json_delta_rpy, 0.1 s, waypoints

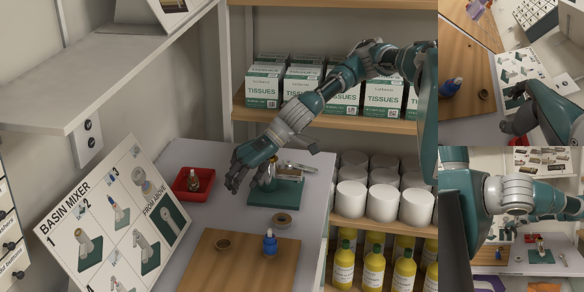R 497 -85 1023, 36 6 -93, 54 80 26, 54, tips 15 12 124, 24 81 125, 6 81 125, -10 40 66, -21 40 59. Base. Camera 209 979 1753, 27 -83 -48, -96 -28 -5

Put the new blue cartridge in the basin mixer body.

{"arm": {"position": {"x": -30.4, "y": 28.3, "z": -8.9}, "rotation": {"roll": -1.7, "pitch": 5.8, "yaw": 6.0}, "grip": 0.57, "thumb": {"thumb_x": -0.8, "thumb_y": -0.4, "thumb_z": -0.1}, "index": {"index_x": 0.0, "index_y": 0.2, "index_z": 0.0}, "middle": {"middle_x": 0.0, "middle_y": 0.1, "middle_z": 0.0}, "ring": {"ring_x": -0.1, "ring_y": 0.9, "ring_z": -0.7}, "little": {"little_x": 0.1, "little_y": -0.2, "little_z": -1.6}}, "base": {"forward": 0.0, "left": -0.1, "turn_left": 0.0}}
